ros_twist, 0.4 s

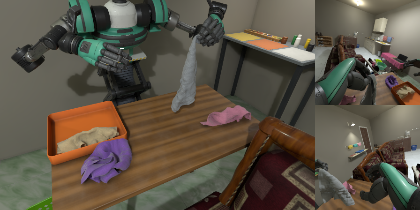R 548 -155 310, 7 85 -53, 96 9 27, 47, tips 15 16 124, 21 78 125, 4 78 126, -13 79 122, -28 81 109. L 547 155 339, 9 -79 -60, -96 9 -25, 0, tips 16 -43 122, 21 -57 125, 4 -56 124, -13 -53 122, -28 -54 109. Base. Camera 1140 -333 541, -73 38 -56, 46 89 1

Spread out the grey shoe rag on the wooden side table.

right_twist: {linear: {x: 0.004, y: 0.016, z: -0.107}, angular: {x: 0.14, y: 0.04, z: -0.02}}
right_gripper: {position: 0.050}
right_thumb: {thumb_x: 0.000, thumb_y: 0.000, thumb_z: 0.000}
right_index: {index_x: 0.000, index_y: 0.000, index_z: 0.000}
right_middle: {middle_x: 0.000, middle_y: 0.000, middle_z: 0.000}
right_ring: {ring_x: 0.000, ring_y: 0.000, ring_z: 0.000}
right_little: {little_x: 0.000, little_y: 0.000, little_z: 0.000}
left_twist: {linear: {x: 0.004, y: -0.045, z: 0.037}, angular: {x: 0.20, y: -0.02, z: 0.05}}
left_gripper: {position: 0.000}
left_thumb: {thumb_x: 0.000, thumb_y: 0.000, thumb_z: 0.000}
left_index: {index_x: 0.000, index_y: 0.000, index_z: 0.000}
left_middle: {middle_x: 0.000, middle_y: 0.000, middle_z: 0.000}
left_ring: {ring_x: 0.000, ring_y: 0.000, ring_z: 0.000}
left_little: {little_x: 0.000, little_y: 0.000, little_z: 0.000}
cmd_vel: {linear: {x: 0.000, y: 0.000}, angular: {z: 0.000}}
